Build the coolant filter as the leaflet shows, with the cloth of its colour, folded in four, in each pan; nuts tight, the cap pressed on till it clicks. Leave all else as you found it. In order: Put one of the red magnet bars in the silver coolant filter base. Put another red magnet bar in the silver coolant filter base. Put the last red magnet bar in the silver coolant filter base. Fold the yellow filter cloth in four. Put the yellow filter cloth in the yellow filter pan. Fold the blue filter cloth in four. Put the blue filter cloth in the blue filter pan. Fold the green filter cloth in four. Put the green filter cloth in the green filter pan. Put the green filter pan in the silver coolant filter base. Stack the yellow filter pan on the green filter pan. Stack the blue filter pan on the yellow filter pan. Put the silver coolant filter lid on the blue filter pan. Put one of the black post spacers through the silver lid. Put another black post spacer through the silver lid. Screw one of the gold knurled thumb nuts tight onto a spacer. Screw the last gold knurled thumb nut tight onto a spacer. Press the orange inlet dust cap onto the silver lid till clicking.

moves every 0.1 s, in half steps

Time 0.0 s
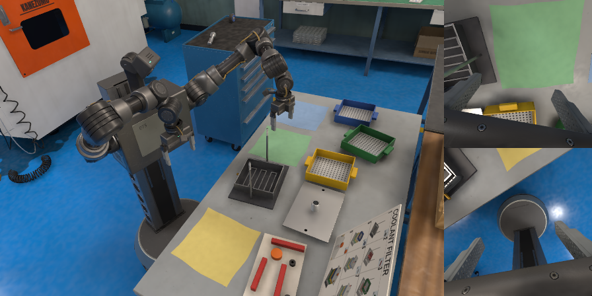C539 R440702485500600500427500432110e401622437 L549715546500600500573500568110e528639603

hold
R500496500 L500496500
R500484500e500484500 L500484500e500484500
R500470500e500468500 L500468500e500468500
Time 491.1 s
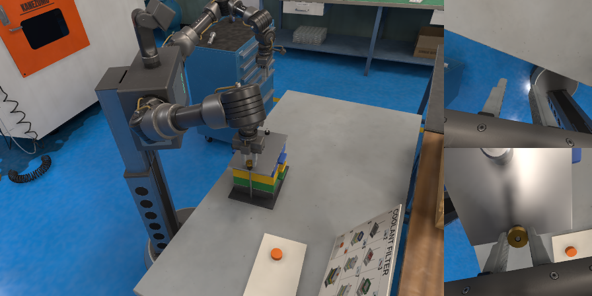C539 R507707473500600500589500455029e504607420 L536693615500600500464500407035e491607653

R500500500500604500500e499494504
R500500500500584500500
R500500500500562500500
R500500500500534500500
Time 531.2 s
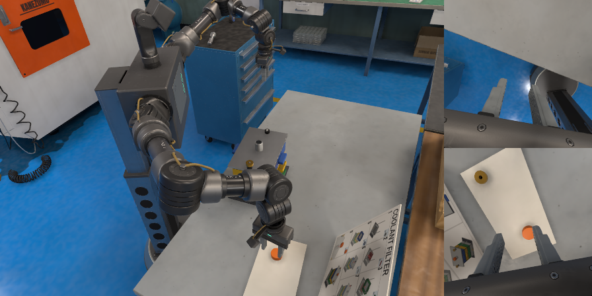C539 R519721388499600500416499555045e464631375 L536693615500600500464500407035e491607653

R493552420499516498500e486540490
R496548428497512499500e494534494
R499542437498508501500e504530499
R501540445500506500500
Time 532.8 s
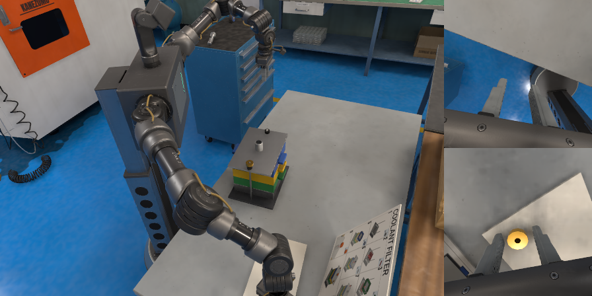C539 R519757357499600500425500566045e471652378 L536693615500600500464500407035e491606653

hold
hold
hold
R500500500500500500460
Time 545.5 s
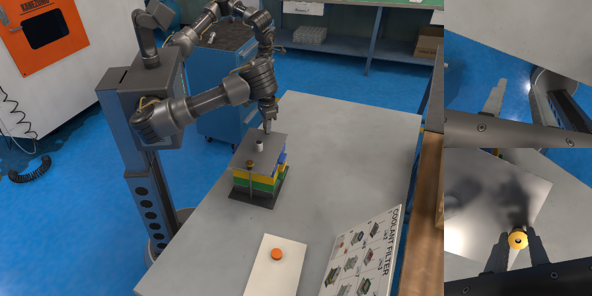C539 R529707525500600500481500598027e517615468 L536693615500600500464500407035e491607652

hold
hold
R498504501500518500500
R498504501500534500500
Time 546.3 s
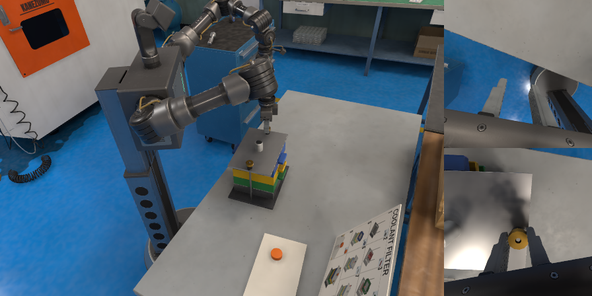C539 R529707525500600500518500598027e517615469 L536693615500600500464500407035e491607652

R498504501500542500500
R498504501500542500500
R498504501500542500500
R498504501500542500500e500500500
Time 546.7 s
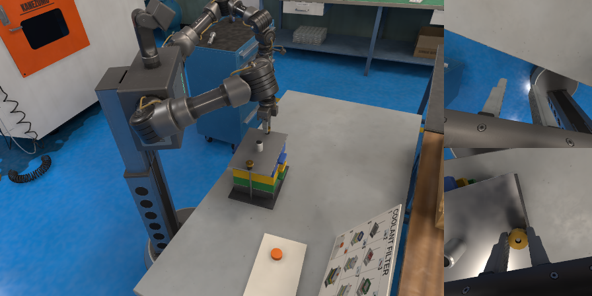C539 R529707525500600500545500589027e518617468 L536693615500600500464500407035e491607653

R498504501500542500500e496488506
R498504501500542500500
R500504500500542500500e501500502
R500504500500542500500
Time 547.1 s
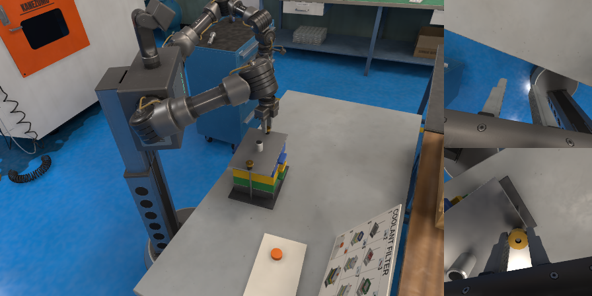C539 R529707525500600500569500572027e517615469 L536693615500600500464500407035e491607653

R500504500500542500500
R500504500500542500500
R500504500500542500500e500502500
R500504500500542500500e496490506
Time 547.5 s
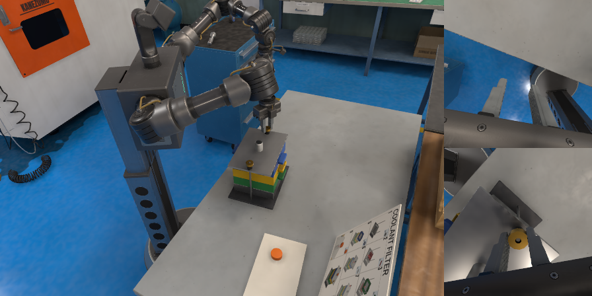C539 R529707525500600500585500553027e518616468 L536693615500600500464500407035e491607653

R500504500500542500500
R500504500500542500500
R500504500500544500500
R500504500500544500500
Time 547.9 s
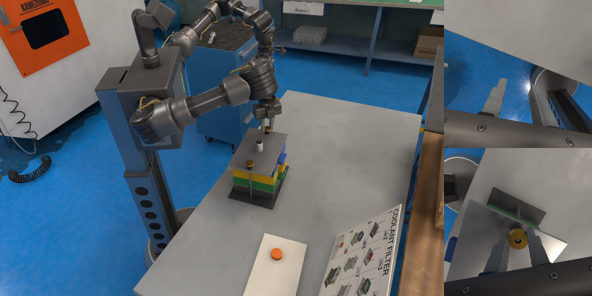C539 R529707525500600500597500523027e517616469 L536693615500600500464500407035e491607652

R500504500500542500500e503506501
R500504500500542500500
R500504500500542500500e497490503
R500504500500542500500
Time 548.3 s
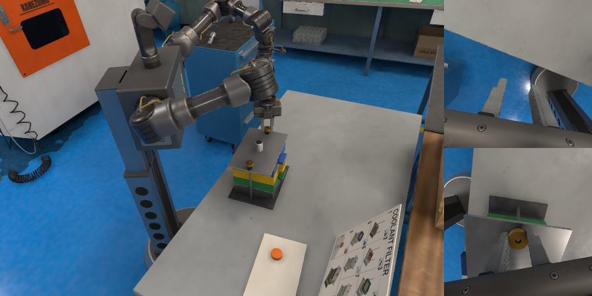C539 R529707525500600500600500498027e517616469 L536693615500600500464500407035e491607653

R500504500500542500500e499496503
R500504500500542500500
R500504500500542500500
R500504500500544500500
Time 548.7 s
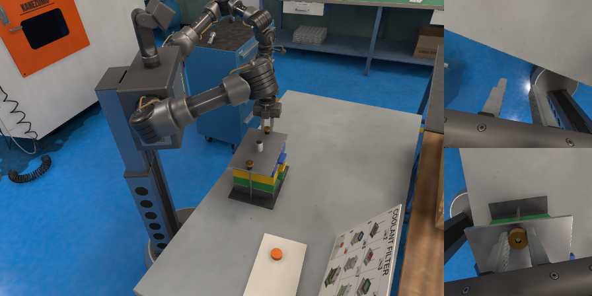C539 R530707525500600500595500470027e517616469 L536693615500600500464500407035e491607653

R500504500500544500500e501504502
R500504500500542500500e496490506
R500504500500542500500
R500504500500542500500
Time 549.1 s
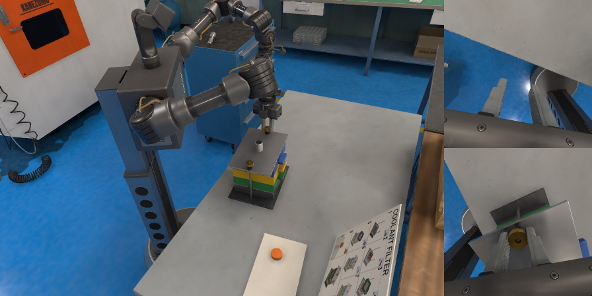C539 R530707525500600500580500440027e517615469 L536693615500600500464500407035e491607653

R500504500500542500500
R500504500500542500500
R500504500500542500500
R498504501500542500500e501504504
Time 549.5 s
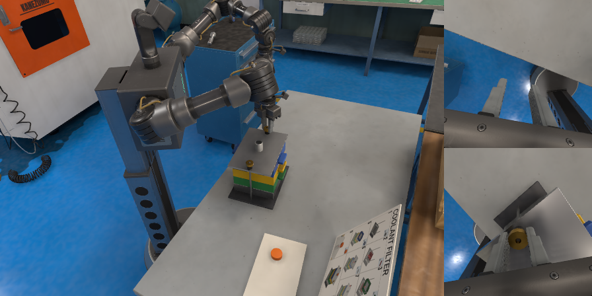C539 R530707525500600500563500422027e518617468 L536693615500600500464500407035e491607652

R498504501500544500500
R497504499500540500500
R498504501500526500500
hold
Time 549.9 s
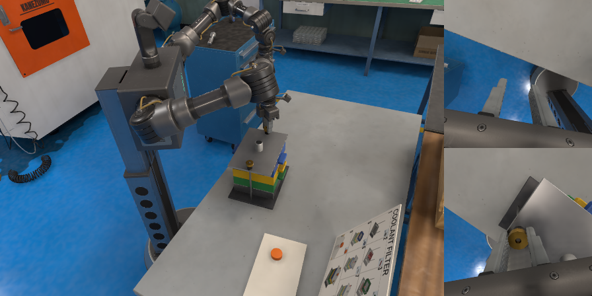C539 R530707525500600500540500408027e518618468 L536693615500600500464500407035e491607652

hold
R498504501500502500514
R498502501
hold
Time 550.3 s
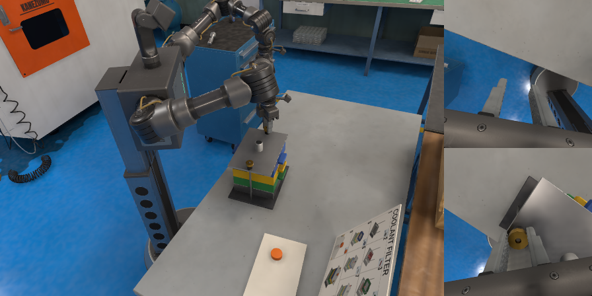C539 R530707525500600500538500407027e518618468 L536693615500600500464500407035e491607653

hold
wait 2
R499498498
R497498499500496500500
R497498499500478500500
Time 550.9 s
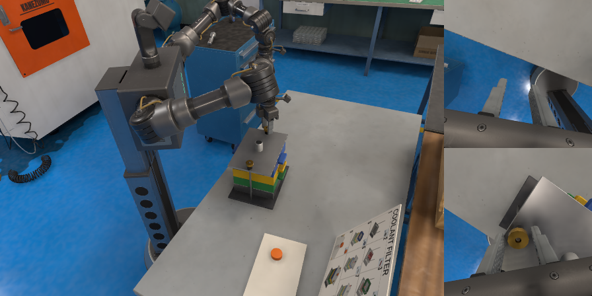C539 R529707525500600500538500408041e518618468 L536693615500600500464500407035e491607653

R497498499500456500500
R500498500500428500500
R500500500500406500500e492478509
R500500500500394500500
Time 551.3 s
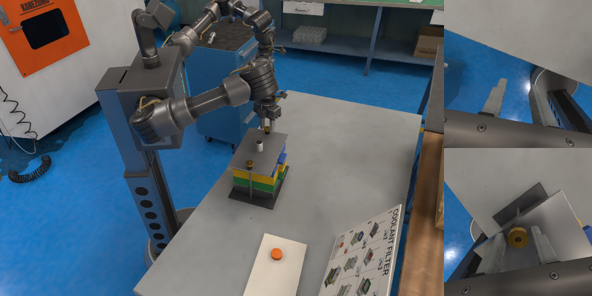C539 R529707525500600500576500435041e517615468 L536693615500600500464500407035e491607653

R499500498500390500500
R497500499500392500500
R499500498500394500500e491476511
R500500500499394498500
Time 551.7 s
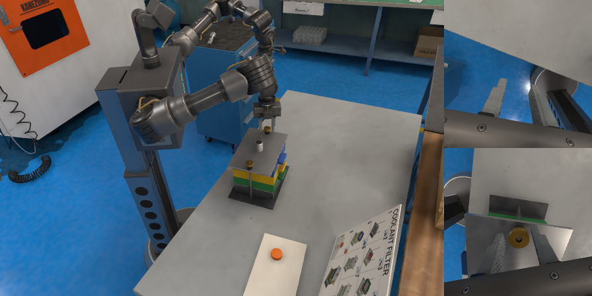C539 R529707525500600500600500507041e516611470 L536693615500600500464500407035e491607653

R500500500499392498500
R498500501500392500500
R500500500500392500500e487476513
R500498500500392500500
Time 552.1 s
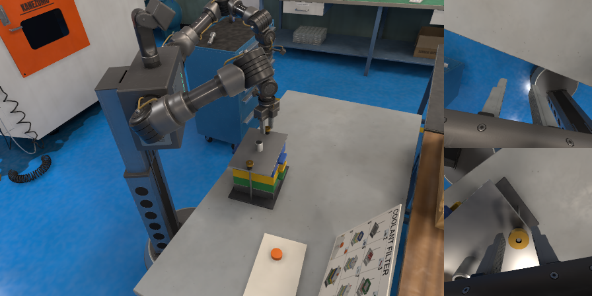C539 R529707525500600500567500575041e513606472 L536693615500600500464500407035e491607653

R500498500500392500500
R500500500500392500500
R499500498500392500500e486476515
R499500498500392500500
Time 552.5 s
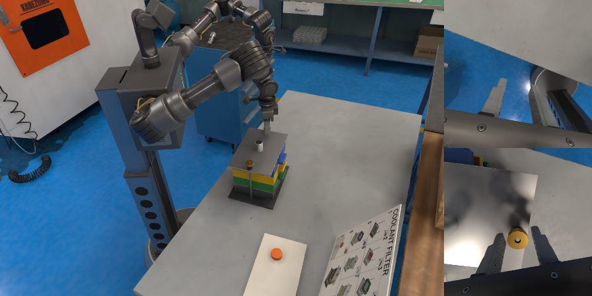C539 R529707525500600500495500600041e511602475 L536693615500600500464500407035e491607653

R500500500500392500500
R500500500500392500500e497494503
R500498500500394500500
R500500500500392500500e501502497
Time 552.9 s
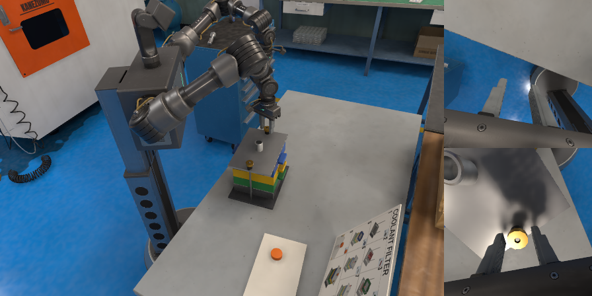C539 R529707525500600500427500568041e509599477 L536693615500600500464500407035e491607653

R500500500500392500500
R500500500500392500500e503504495
R500498500500392500500
R499500498500392500500e504504494
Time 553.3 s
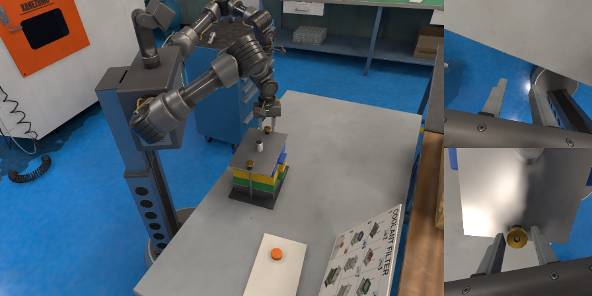C539 R529707525500600500400500497041e509599477 L536693615500600500464500407035e491607653

R500500500500392500500
R500500500501392502500e501502497
R500500500500392500500
R500500500500392500500e501504497
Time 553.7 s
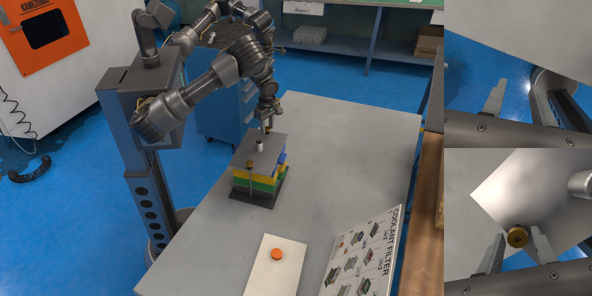C539 R529707525500600500431500428041e509599477 L536693615500600500464500407035e491607653

R500498500500396500500
R499500498500414500500
R499500498500438500500
R498500501500466500500
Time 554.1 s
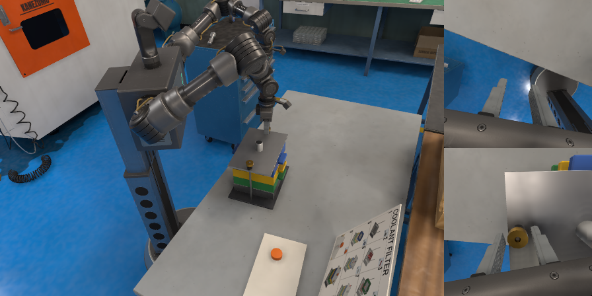C539 R529707525500600500485500401041e508598478 L536693615500600500464500407035e491607652

hold
R500500500500498500500
hold
hold
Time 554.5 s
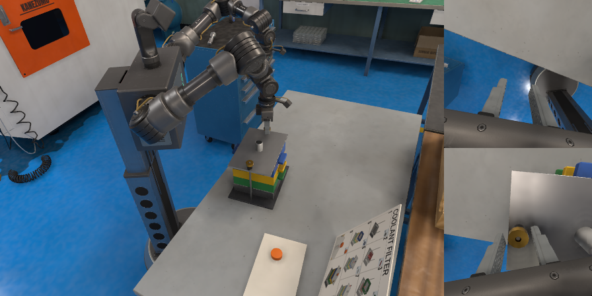C539 R529707525500600500491500400041e508598478 L536693615500600500464500407035e491607652

R497500499500500500460
hold
R500500500
hold
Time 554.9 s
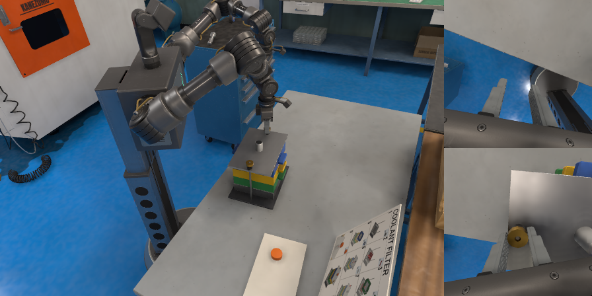C539 R529707525500600500491500400029e508598478 L536693615500600500464500407035e491607652

hold
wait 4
R500502500500504500500
R500502500500522500500
R500502500500546500500
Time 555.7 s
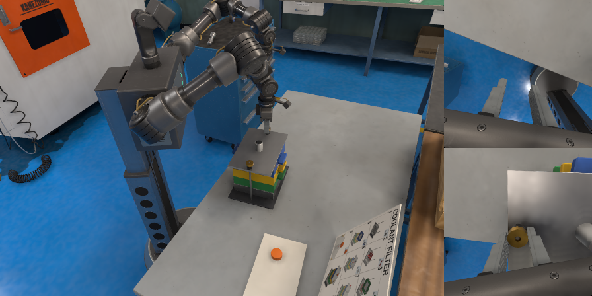C539 R529707525500600500482500402029e508598478 L536693615500600500464500407035e491607652

R500502500500574500500
R500502500500596500500
R500502500500608500500
R499502498500610500500
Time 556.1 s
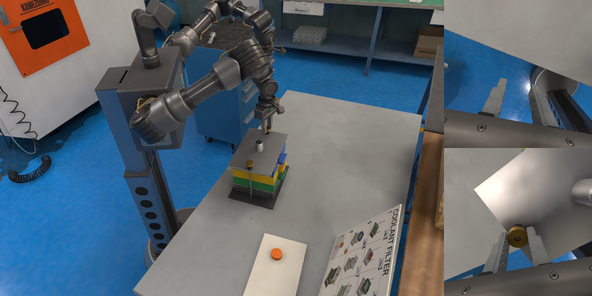C539 R529707525500600500425500434029e511602475 L536693615500600500464500407035e491607653

R499502498500610500500
R499502498500612500500
R499502498500610500500
R499502498500610500500
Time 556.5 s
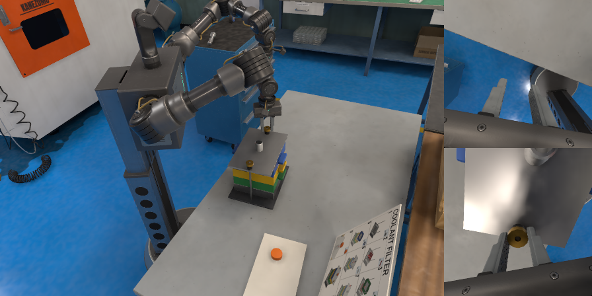C539 R529707525500600500400500505029e514607472 L536693615500600500464500407035e491607653

R497502499500610500500
R497502499500612500500e509520489
R497502499500610500500
R497502499500610500500
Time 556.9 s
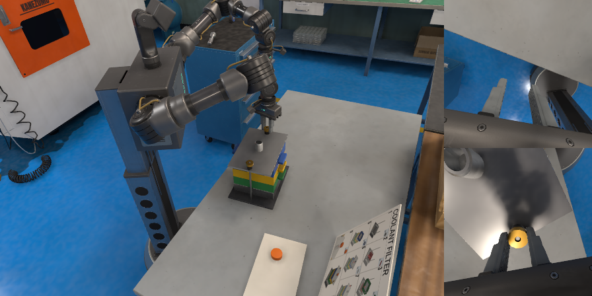C539 R530707525500600500433500574027e516611470 L536693615500600500464500407035e491607652

R497500499500610500500
R497500499500610500500
R496500499500610500500e508520491
R496500499500610500500e501502497
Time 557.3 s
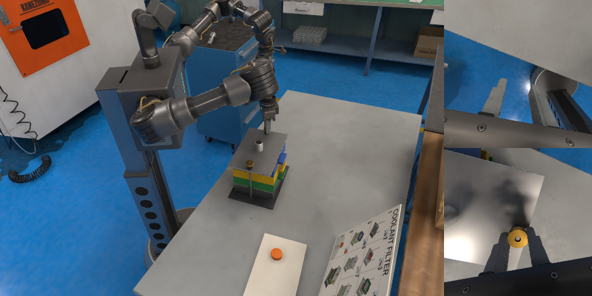C539 R530707525500600500494500600027e517616468 L536693615500600500464500407035e491607652

R496500499500610500500e500498500
R496500501500612500500e500500500
R496500501500610500500e500500500
R496500501500610500500
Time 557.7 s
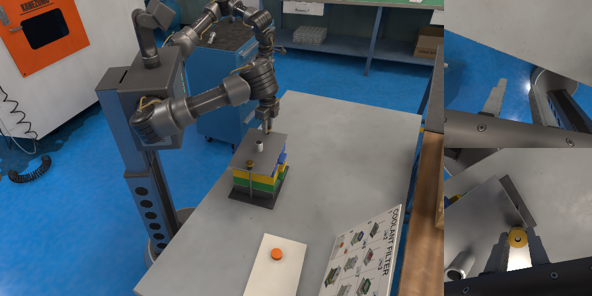C539 R530707524500600500573500569027e517616469 L536693615500600500464500407035e491607653

R496500501500610500500e500500500
R496500501500610500500e498496501
R496500501500610500500
R498500501500610500500e501500502
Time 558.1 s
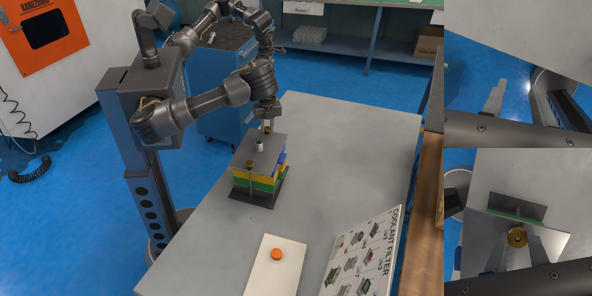C539 R529707524500600500600500499027e517616468 L536693615500600500464500407035e491607652

R499500503500612500500e500498500
R499500503500610500500e499494503
R499500503500610500500e499498503
R499500503500606500500
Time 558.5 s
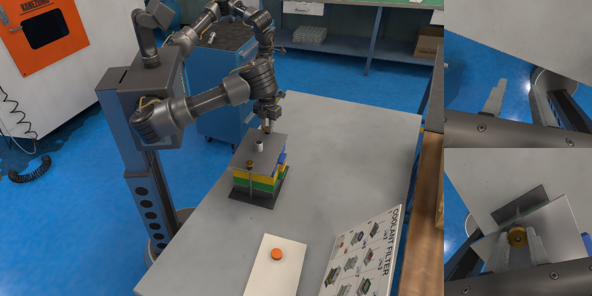C539 R529707524500600500577500436027e517615469 L536693615500600500464500407035e491607653

R498500501500590500500
R500500500500564500500
R500500500500538500500
hold
